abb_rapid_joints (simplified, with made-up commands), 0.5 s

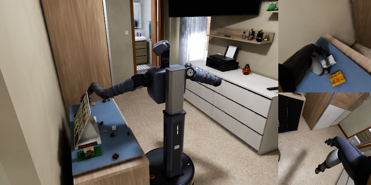R joints -21 66 29 133 77 -73 0, 388 -333 934, 0 0 -100, 86 50 0, 96, tips 15 -12 123, 21 106 124, 4 106 125, -13 107 122, -28 104 102. L joints 49 51 -39 54 26 -75 71, 597 623 807, 0 0 -100, -30 -96 0, 46, tips 15 -16 125, 24 -77 126, 6 -76 126, -10 -40 66, -21 -39 60. Torso joints 651. Base. Camera -1276 700 1681, 86 -31 -40, -35 -93 -5
T_ROB_R: MoveAbsJ [-20.7,66.0,29.2,132.9,77.3,-72.6,0.3], v10, fine, tool0;
T_ROB_R: g_MoveTo 96.0;
T_ROB_R: Set_thumb [15.0,-12.1,123.0];
T_ROB_R: Set_index [21.1,105.7,124.2];
T_ROB_R: Set_middle [4.0,106.4,125.3];
T_ROB_R: Set_ring [-12.5,106.7,121.6];
T_ROB_R: Set_little [-28.2,104.4,102.2];
T_ROB_L: MoveAbsJ [49.1,50.6,-39.2,54.5,25.6,-74.5,71.1], v10, fine, tool0;
T_ROB_L: g_MoveTo 46.1;
T_ROB_L: Set_thumb [15.2,-15.7,124.7];
T_ROB_L: Set_index [23.6,-77.0,125.5];
T_ROB_L: Set_middle [5.8,-76.5,125.5];
T_ROB_L: Set_ring [-9.7,-40.4,66.1];
T_ROB_L: Set_little [-21.3,-39.3,59.8];
Set_torso [651.2];
Set_base [0.0,0.0,0.0];

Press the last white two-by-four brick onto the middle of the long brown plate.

T_ROB_R: Set_thumb [14.9,-12.0,123.1];
T_ROB_R: Set_index [21.1,105.6,124.2];
T_ROB_R: Set_middle [3.9,106.3,125.3];
T_ROB_R: Set_ring [-12.6,106.7,121.6];
T_ROB_L: MoveAbsJ [48.6,50.1,-39.3,53.7,25.3,-73.6,71.5], v20, fine, tool0;
T_ROB_L: g_MoveTo 27.9;
T_ROB_L: Set_thumb [15.3,-24.3,124.7];
T_ROB_L: Set_index [23.6,-67.0,125.5];
T_ROB_L: Set_middle [6.5,-65.4,125.6];
T_ROB_L: Set_ring [-9.5,-40.4,65.7];
T_ROB_L: Set_little [-21.5,-39.3,59.4];
Set_base [0.1,0.0,0.0];
